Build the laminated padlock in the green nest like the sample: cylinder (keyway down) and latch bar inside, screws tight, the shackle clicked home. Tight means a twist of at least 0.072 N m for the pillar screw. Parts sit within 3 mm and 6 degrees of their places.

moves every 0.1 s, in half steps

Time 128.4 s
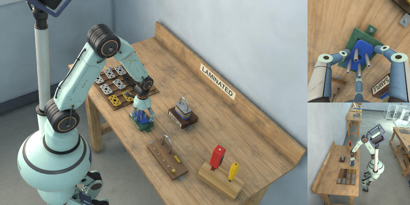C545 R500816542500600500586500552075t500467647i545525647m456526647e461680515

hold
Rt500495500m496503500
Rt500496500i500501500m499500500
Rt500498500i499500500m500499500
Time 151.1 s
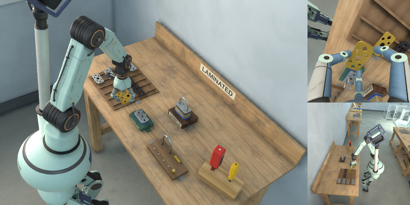C545 R476805564500600500584500554068t500471646i542524646m459525647e446674518

R579482431
R580484433
R574490437
R566498443
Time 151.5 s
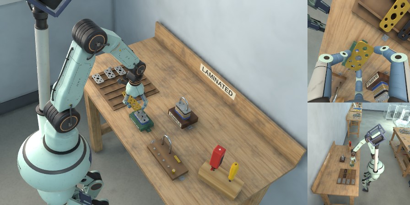C545 R492801549499600500584501554068t500471646i542524646m459525647e450673511

R551512458
R536522472
R519516485
hold
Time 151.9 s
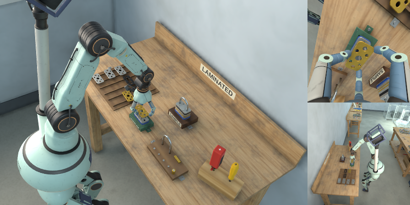C545 R500805542499600500584501554068t500471646i542524646m459525647e454675510

hold
hold
hold
R500508500500502500500
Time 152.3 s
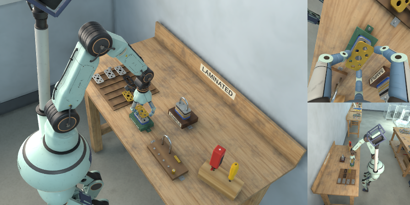C545 R500805542500600499584501554068t500471646i542524646m459525647e454675510

R500516500500504500500
R500520500
R500524500
R500532500
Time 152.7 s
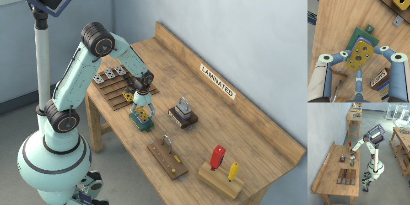C545 R500809542500600499585501552068t500471646i542524646m459525647e457677512

R500534500
R498522501
hold
hold
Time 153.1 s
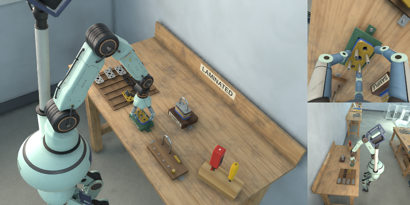C545 R500814542500600499585501552068t500471646i542524646m459525647e460679514

R500500500
hold
Rt500494500i507504500m493504500
hold
Rt500494500
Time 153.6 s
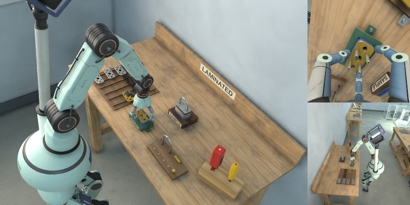C545 R500814542500600499585500553076t500468646i546526646m455527647e460679514

Rt500494500i505503500m495503500
Rt500497500i501501500m498501500
Rm499500500
Ri499500500
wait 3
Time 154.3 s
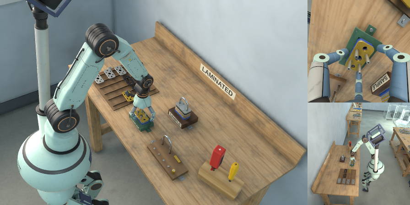C545 R500814542500600499585501553085t500463646i549528646m451528647e460679514

R499478498t500511501i489494500m510494500
R499454496502498499500
R495440489502496499500t500511500i489494500m510494500
R490438480500494500500t500506500i490494500m510494500
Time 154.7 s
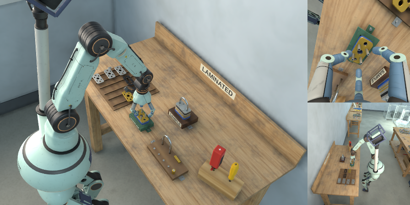C545 R499804540500600500584500554061t500474647i539523647m461523647e454675510

R484438465498488501500t500505500i490494500m510494500
R478446448498482501500i490494500m510494500
R468466426500474500500i490494500m511494500
R461486409500468500500i490494500m511494500
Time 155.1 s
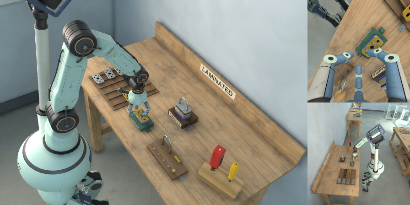C545 R494794527500600500574499567040t500478647i527516647m473516647e442668501

R460502403498464501500i490494500m510494500
R466512402498464501500t500504499i497498499m503498499
R481514406498462501500t500501500i496498500m504497500
R498514414498462501500t500503499i497498499m504498499
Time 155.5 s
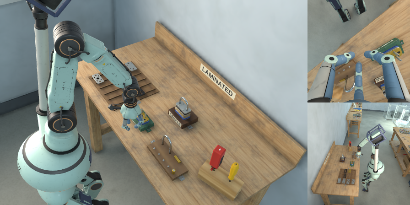C545 R487796507500600501553499585029t500480646i521512646m480512647e434666495

R519514425498462501500t500505498i492496497m508495497
R540516433498462501500t500498500i499499500m501499500
R557516441498462501500m499501501
R566514445498460499500
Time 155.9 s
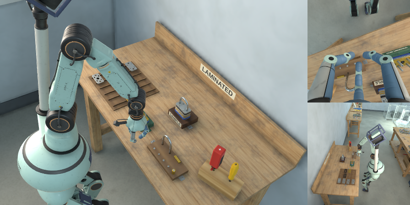C545 R496799493500600501527499596025t500479646i518510646m483510646e441667494

R571514448498462499500i501501501
R571514448498462499500
R571514448498460499500
R569514449499462498500
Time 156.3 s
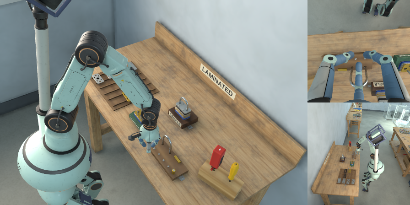C545 R511802481500600500498500600027t500479646i519511647m482511647e454672491

R571516448499462498500
R569514449498462499500
R569514449498462499500
R568514451500462500500
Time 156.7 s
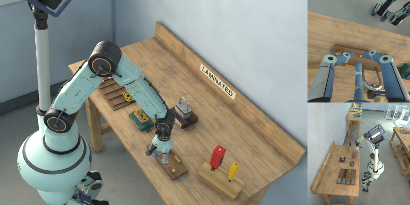C545 R526805470500600500470500595027t500479646i519511647m482511647e466678486

R566516452500464500500
R560518455499466498500
R548522464499472498500
R536524472499480498500
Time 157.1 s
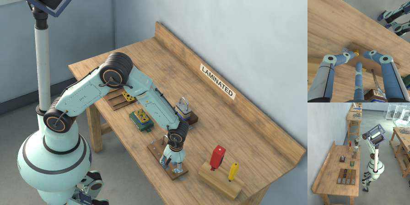C545 R537809461500600500449499586027t500479646i519511647m482511647e476686481

R521516484499488498500
hold
hold
hold
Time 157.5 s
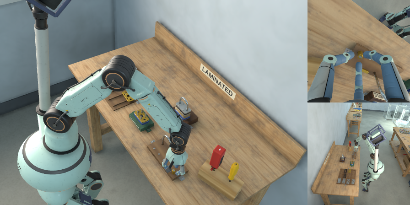C545 R539811460500600500446500584027t500478646i519511647m482511647e478688479

hold
R501512504
R502524506
R501524504
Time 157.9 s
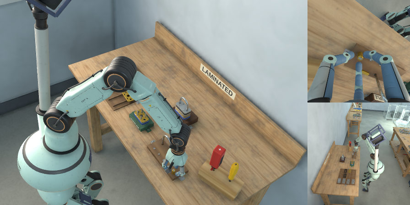C545 R539814460500600500446500584027t500478646i519511647m482511647e480690479

R501518502
R500510500
hold
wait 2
Rt500503501i498498501m502498501
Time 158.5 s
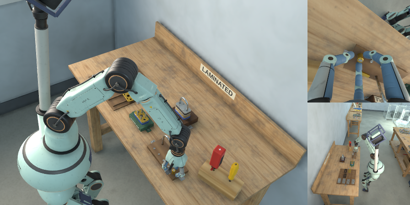C545 R539816460500600500446500584027t500479646i519511647m482511647e481691479

hold
Rt500503501
Rt500503501i497498500m503498500
Rt500503500i496498499m504498499
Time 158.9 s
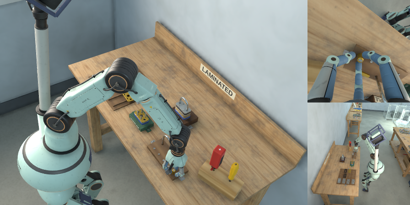C545 R539816460500600500446500584020t500482648i516509648m485509648e481691479

Rt500503500i496498499m504498499
Rt500504500i496498499
Rt500504500i496498499m504498499
Rt500504499i496499499m505498498
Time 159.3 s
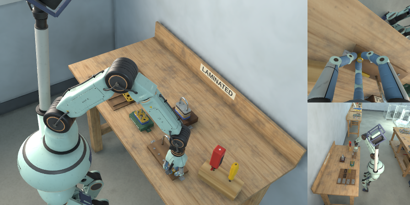C545 R539816460500600500446500584014t500487648i514507647m486507647e481691479

Rt500506499i495499499m506498498
Ri494500498m507499497
Rt500505499i493500498
R500498500t500507498
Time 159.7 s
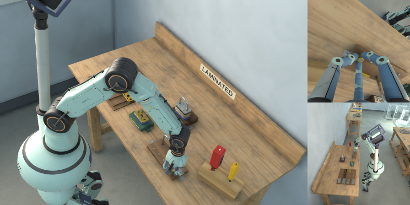C545 R539816460500600500446500584011t500490648i513508648m487508647e481691479

R500486500
R500474500
R499466502
R497462505
